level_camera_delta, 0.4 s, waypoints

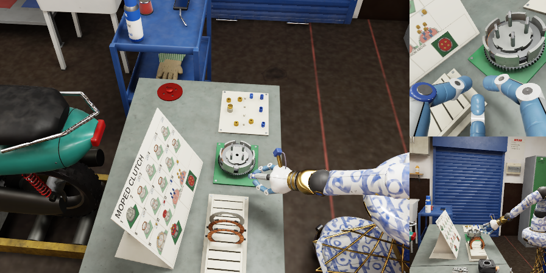R 152 1090 748, -67 57 48, 73 63 26, 17, tips 0 -16 146, 14 8 147, -15 9 146. Base. Camera 1212, -1 76 65, 100 1 0

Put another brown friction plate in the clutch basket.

R476481412452523496501i500501499m500500500 B500500500
